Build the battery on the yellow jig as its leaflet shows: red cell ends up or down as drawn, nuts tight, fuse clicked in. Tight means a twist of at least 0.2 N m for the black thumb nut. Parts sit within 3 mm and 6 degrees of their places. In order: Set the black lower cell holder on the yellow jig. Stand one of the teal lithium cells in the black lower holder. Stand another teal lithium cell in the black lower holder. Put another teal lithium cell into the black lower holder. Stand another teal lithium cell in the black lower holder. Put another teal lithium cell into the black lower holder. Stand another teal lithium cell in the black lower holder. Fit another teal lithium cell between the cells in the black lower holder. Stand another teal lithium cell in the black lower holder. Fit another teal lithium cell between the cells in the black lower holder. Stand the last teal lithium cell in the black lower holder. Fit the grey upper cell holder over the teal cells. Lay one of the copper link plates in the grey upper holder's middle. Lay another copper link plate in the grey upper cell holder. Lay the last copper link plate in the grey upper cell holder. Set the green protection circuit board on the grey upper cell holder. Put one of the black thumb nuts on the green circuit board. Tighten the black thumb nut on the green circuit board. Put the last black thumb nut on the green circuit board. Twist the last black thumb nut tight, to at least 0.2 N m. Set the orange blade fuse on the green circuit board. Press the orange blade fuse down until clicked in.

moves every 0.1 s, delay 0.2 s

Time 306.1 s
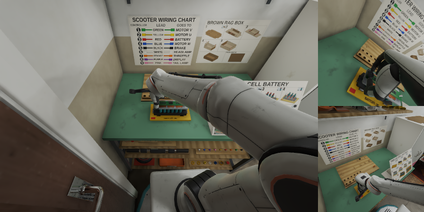C549 R498635374501600503494497600015t524541655i525592656m509562605r486557594l470556584e542532252

R502499500500485501500
R501499500500485501500
R501500500500484501500
R501500501500484501500
R501500501500484501500
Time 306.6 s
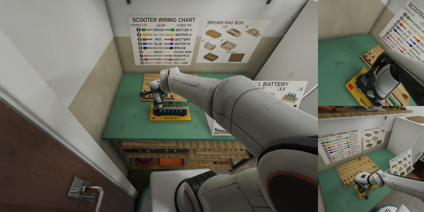C549 R499635374500600502465498594015t524541655i525592656m509562605r486557594l470556584e541531252

R500501500500485501500
R500500500500484501500
R500500500500487501500
R501500500500493502500
hold
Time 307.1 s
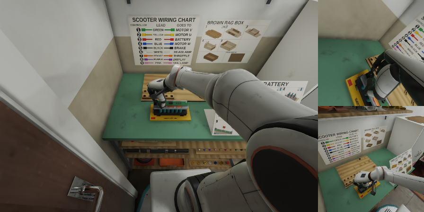C549 R499635375500600503439498579015t524541655i525592656m509562605r486557594l470556584e540531257

hold
hold
Rt500505500i500496500
Rt501510500i501490500
R500499500t500503499i500497499m500500499
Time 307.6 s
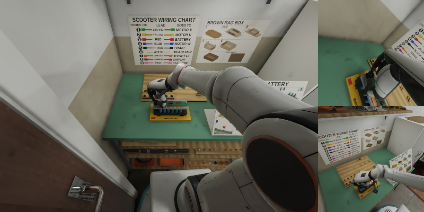C549 R499636375498600502436497577014t524542655i525592657m509562605r486557594l470556584e539531257

Rt501505497i501493496m500500496r500500497l500500497
Rt502513493i503487492m500499495r500500496l501500496
Rt502516493i503484492m500500495r500500496l501501496
R501499499500503499500t502517493i503483492m500500495r500500496l501501496
R501499499500510499500m500500496r500500496
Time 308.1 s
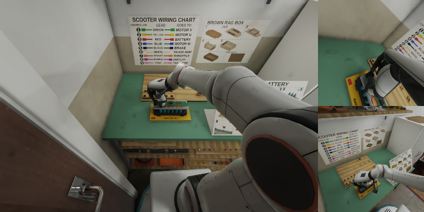C549 R499636375498600502436497577006t525547653i526588655m509561600r486557590l470556581e539531257

R500499499500516499500t502517493i503483492m500500496r500501496l500501497
R500499499500517499500m500500496r500501496l500501497
R500499498501517500500t503517492m500500496r500501496l500501497
R500500499501516500500m500500496r499501496l500501497
R500500499500516499500
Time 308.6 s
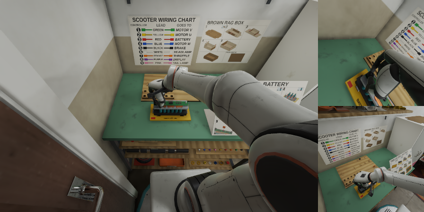C549 R499635375499600502458498591006t522547654i525587655m509562593r486558583l470558575e541531253

R501500499500516499500t507517492m500502498r499502498l500501498
R501500499500516499500
R500500499500516499500
R500500499500518499500i503484493m500501499r500502499
R500500499500521499500
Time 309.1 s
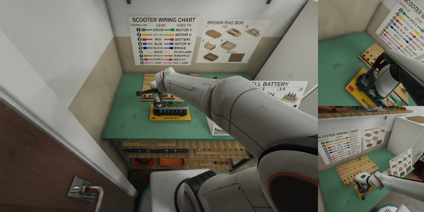C549 R498635375500600502486498599007t520547654i526587655m509564590r485560580l469559573e542531252

R500500499500524499500
R500500499501527499500
R499500500501527499500t510518491i501485493
R498500500500517499500
hold
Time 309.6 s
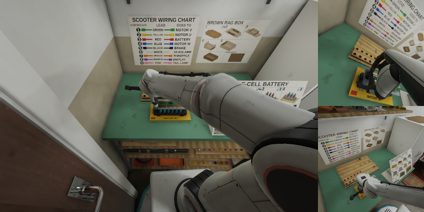C549 R499635374501600503530497595007t519547654i527586655m509564589r486561580l469559572e541531257

hold
Rt508514493i501489495
Rt503505498i501496499
Rt500499500i501500500
Ri500501500
Rt500498500i500502500
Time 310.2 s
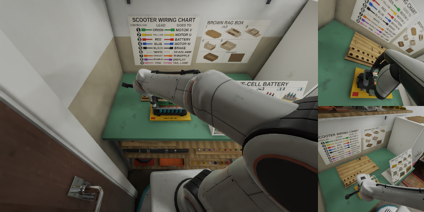C549 R498635375502600503534497594007t519547654i526586656m509564589r486561580l469559572e540531258

Rt500497500i499503500
Rt500495500i499505500
hold
Rt502497500i500502500m500499505r500499502l500499502
Rt504499500m500499508r500497508l501497507
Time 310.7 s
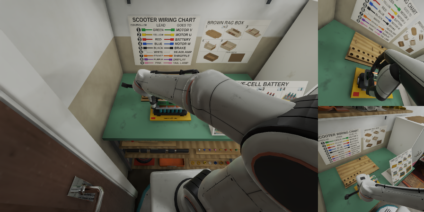C549 R498635374502600502534497594015t519541654i525592656m509564589r486561580l469559572e540531259

Ri500500501m500499508r500498505l501498505
Rt503501501m500500508r500496506l501498507
Rm500499507r500497505l501499506
Rt501500500m500499506
Rm500500503r500500503
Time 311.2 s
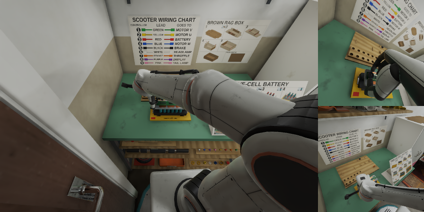C549 R498635374502600502534497594015t524541655i525592657m509563602r486556589l469556582e540531259

R500498500t500498500i499502500m500500502r500501502l500500501
R500491500r500501502
R501484500r500501502
R505477506500501500500
R510477514500503500500
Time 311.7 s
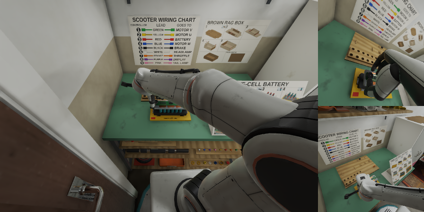C549 R498632375502600502534497594017t524539655i524594657m509562605r486557593l469556584e541531257

R516487526500505500500
R522499536500507500500
R526508542500507500500
R528511544500508500500
R528513545501508500500
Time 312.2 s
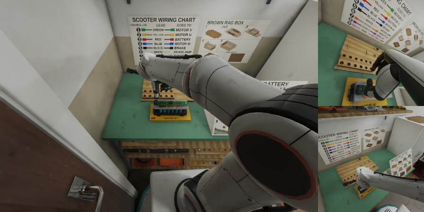C549 R508627390502600501543498590018t524539655i524594657m509562605r486557594l469556584e536531266

R528513546502508500500
R529513546502508499500
R529513546502509499500
R528513545502509500500
R528513545502508500500
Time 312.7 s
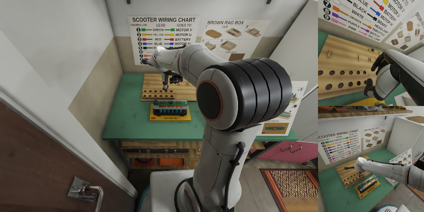C549 R523634414502600500556499583018t524539655i524594657m509562605r486557594l469556584e532536289

R529512546502508499500
R529512545502508499500
R528512545502508499500
R528513546502508499500
R528513546502508499500
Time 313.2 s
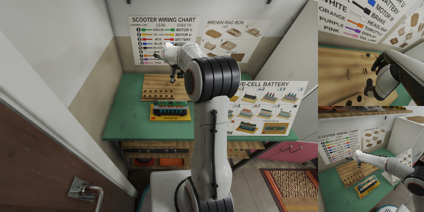C549 R538641439502600500568499573018t524539655i524594657m509562605r486557594l469556584e532548312

R528513545502508500500
R526513542502508500500
R523512536502507499500
R516510526502504499500
R510507516502502499500
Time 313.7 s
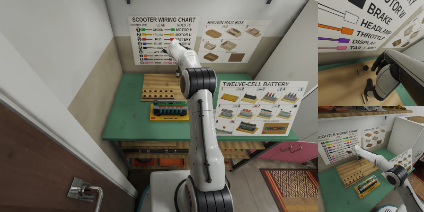C549 R552649461502600500578499563018t524539655i524594657m509562605r486557594l469556584e534571333

R504503506
hold
hold
hold
hold
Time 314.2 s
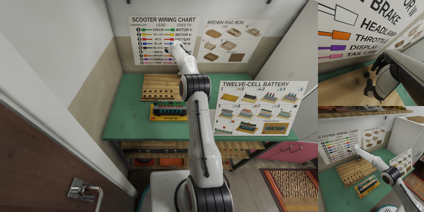C549 R555651465502600501579497561018t524539655i524594657m509562605r486557594l469556584e535577337

R500499500
R500499500500501500500
hold
hold
hold
R500502500500499500500
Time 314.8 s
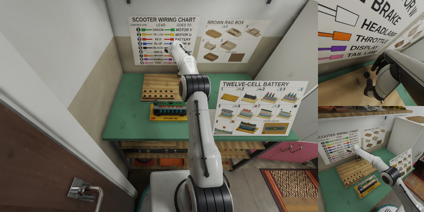C549 R554651466503600501580497560018t524539655i524594657m509562605r486557594l469556584e535577337

R500504501
R500508503500499500500
R500510504501499500500
R501511503501499500500
R501509501
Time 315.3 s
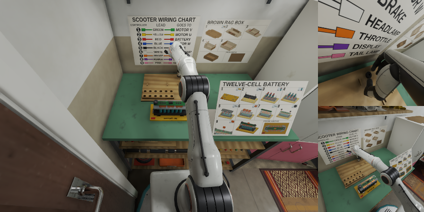C549 R554654467503600501579497562018t524539655i524594657m509562605r486557594l469556584e535579339

R500507500
R500503499
R500501499
Rt501500500
hold
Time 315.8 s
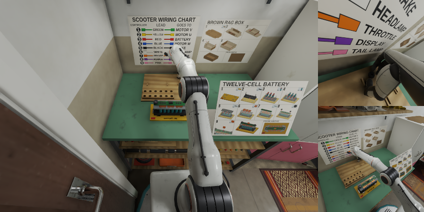C549 R554657468503600502578497562017t524539654i524594656m509562605r486557594l469556584e535580339

hold
Rt501505500i501495500
hold
Rt500504500
Ri500495500
Rt500501500
Rt500497500i499500500
Rt500502499i500498499m500500498r500500499l501500499
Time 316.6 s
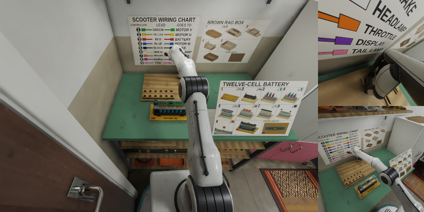C549 R554657468503600502578497562010t525544654i525588656m509562605r486557594l469556584e535581339

Rt500506497i501494497m500499495r500500496l501501496
Rt501509496i502492496
Rt501508497m500500495r500500496l501501496
R500498499t501509498i501491498m500500495r500500496l501501497
R500496499m500500496r500500496l501501497
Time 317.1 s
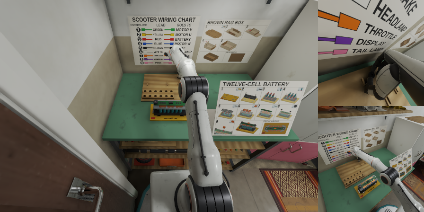C549 R554658468503600502578497562008t524545653i526586655m509561601r486557590l470557581e535581339

R500492498500499500500t501509497i501491497m500500496r500501496l500501497
R500487497500497500500m500500496r500501496l500500497
R500482492500493500500m500500496r500501496l500501497
R499482484500487501500m500501496r499501496l500501497
R498484476499481501500
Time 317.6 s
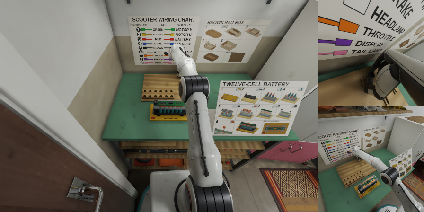C549 R554654467503600502576497565007t524545654i525586656m509561593r486558584l470558575e535576336

R497488469499476500500m500502498r499502498l500501498
R496490466500473501500
R495491465499472501500
R496490467499472501500r500502499
R497492471499475502500
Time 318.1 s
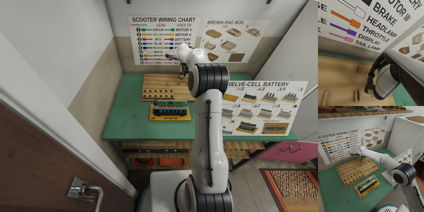C549 R552648453502600502544498590008t524545654i525586656m509563589r486560580l469560572e540553318

R497493473499478502500
R497493475499480502500
R497493475499479502500
R497493475499479502500
R497493474499478502500
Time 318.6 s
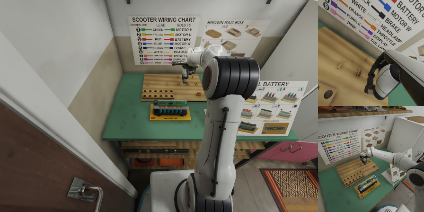C549 R550644438502600501502499600008t524545654i525586656m509564589r486561579l469560572e544544306

R496492474499477502500
R496492472499476502500
R495491469499473502500
R495491466499471502500
R495491466498471502500
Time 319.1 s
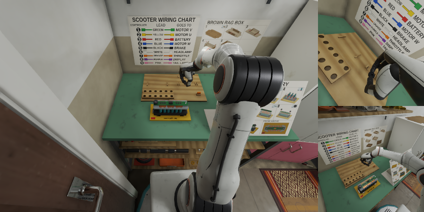C549 R548640424502600502459499591008t524545654i525586656m509564589r486561579l469560572e547540298

R495491466498471502500
R496491466498471502500
R496491465498471502500
R496490466498471502500
R495490466497470501500
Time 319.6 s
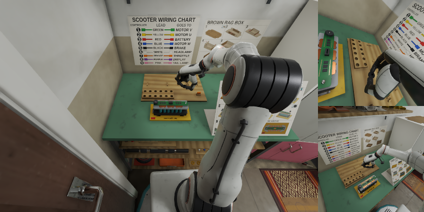C549 R545636406500600502418499557008t524545654i525586656m509564589r486561579l469560572e549539295

R496491466497470501500
R495492465497470501500
R496491465497471501500
R496492466497472501500
R496495470497474501500
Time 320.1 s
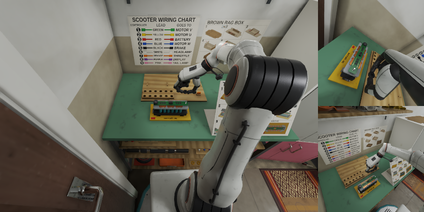C549 R542632387499600502400499505008t524545654i525586656m509564589r486561579l469560572e549538294

R496498475497478501500
R498501483497486501500
R499502491498492501500
R500501496
R500500498498499500500
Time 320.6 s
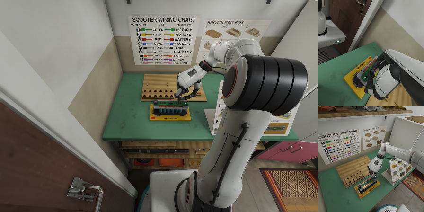C549 R540630374497600501405498468008t524545654i525586656m509564589r486561579l469560572e547538293

hold
hold
R501500500t502509497i502490495
R502501499
R503503499
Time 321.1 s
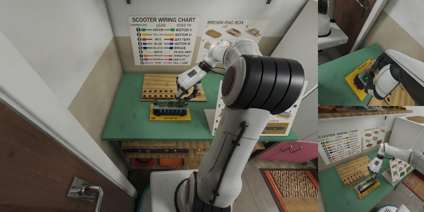C549 R540631374497600499406497466008t524545654i525586656m509564589r486561579l469560572e548539294

R504505499
R504505499
R502504499
R501503499
hold
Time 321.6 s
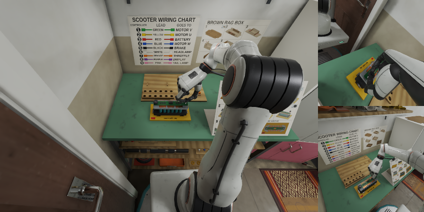C549 R542633374497600499406497466008t525545654i525586656m509564589r486561579l469560572e548539295

hold
R500500499
hold
hold
R500502499500500499500
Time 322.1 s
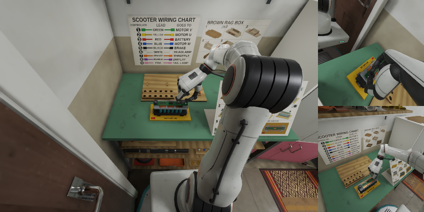C549 R542634374497600499406497466008t525545654i525586656m509564589r486561579l469560572e548539295

R500504500
R500505500
R501505500500503500500
R501502500501519499500
R501500499501536499500
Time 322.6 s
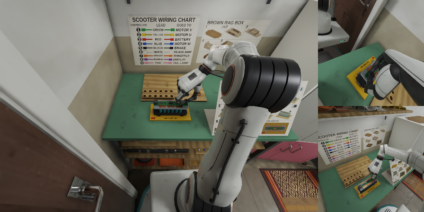C549 R542636374498600499406498467008t525545654i525585656m509564589r486561579l469560572e548539296

R501498498501544500500
R501498498501545501500
R501498497502546500500
R501498497502545499500
R500498497502543499500
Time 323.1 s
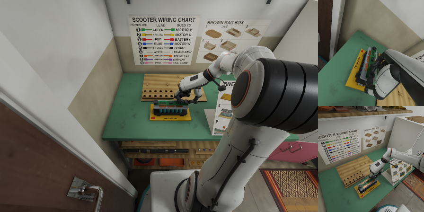C549 R542636374498600499406499534008t524545654i525585656m509564589r486561579l469560572e544533275

R500498497502539500500
R500498497502534500500
R500499498502528499500
R499499498501525498500
R499499497501523499500
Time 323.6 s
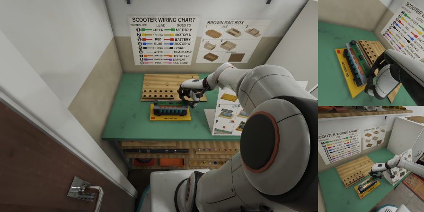C549 R543636374498600500453499588008t524545654i525586656m509564589r486561579l469560572e537531254

R499499498502516499500
R499499498501507499500
hold
hold
hold
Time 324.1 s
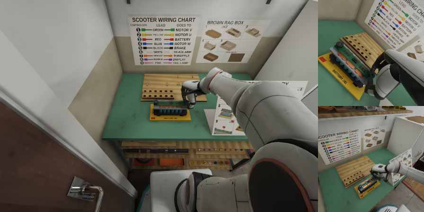C549 R543636374499600501480498598008t524545654i525586656m509564589r486561579l469560572e536532248

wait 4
R500499499500501500500
R500500498500507500500
R500500498500513500500
R500499498500516500500
R500500498500516499500
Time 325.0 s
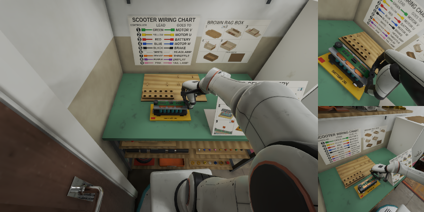C549 R543636374500600502487498599008t524545654i525586656m509564589r486561579l469560572e537532246

R500500498500516499500
R500500498500517499500
R500500498500517499500
R500500498500517499500
R500500498500517499500
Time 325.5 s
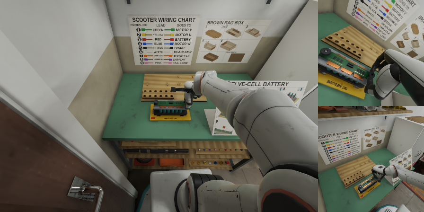C549 R543636374500600502517498599008t524545654i525586656m509564589r486561579l469560572e538533243

R500500499500517499500
R500500499500519500500
R500500499500526500500
R500500499500532499500
R499500499499537499500
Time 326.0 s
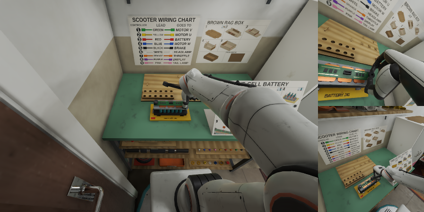C549 R543636373500600502549498587008t525545654i525586656m509564589r486561579l469560572e540532247

R499499499499542499500
R499500500499544499500
R498500500499546499500
R498500500499535499500
R499500500499518499500
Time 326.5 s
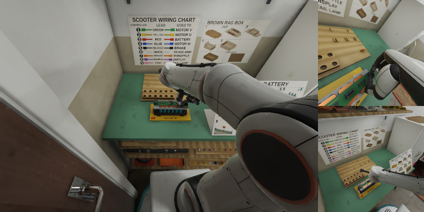C549 R542636373501600502595498531008t525545654i525585656m509564589r486561579l469560572e537531268

hold
hold
R499499500499519501500
R499499500499538501500
R499500501499546500500
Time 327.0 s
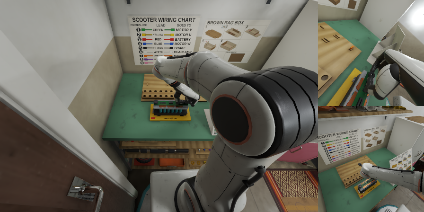C549 R542636373502600501600498504008t525545654i525586656m509564589r486561579l469560572e534533277

R499500501499545500500
R499500501499545500500
R500500501499546500500
R500500502499546500500
R500500502500545501500
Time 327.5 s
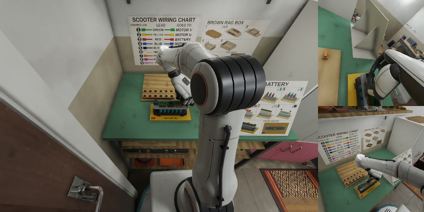C549 R542636373502600499569498428008t524545654i525586656m509564589r486561579l469560572e532541300

R500500501500545501500
R501500501500543501500
R501499501500526501500
R501499500500509501500
hold
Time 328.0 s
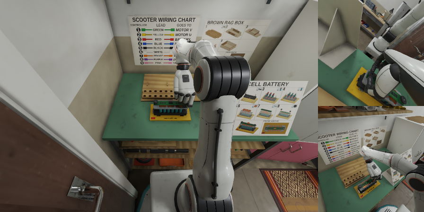C549 R541636374501600498496498400008t524545654i525586656m509564589r486561579l469560572e538546309

hold
Rt502507498i501493497
Rt501502499i501498499
Rt500499500i500501500
Rt500498500
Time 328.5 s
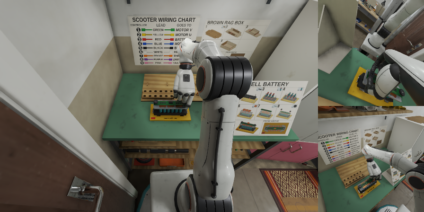C549 R541636374500600498493498400008t525545654i525586656m509564589r486561579l469560572e539546309

Rt500498500i500501500
Rt500497500
Rt500497500i500502499
Rt500498500i499502499
hold
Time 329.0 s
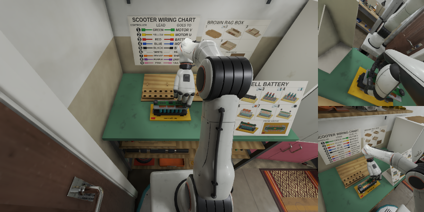C549 R542636374500600498493498400013t524542654i525589656m509564589r486561579l469560572e539546309

hold
R500499499500496500500m500499506r500498505l501498504
R500497499500478500500i500501501m500498510l500498504
R499496498500459500500t500500501m500498511r501498510l500497508
R499496498500450500500m500500507r501498507
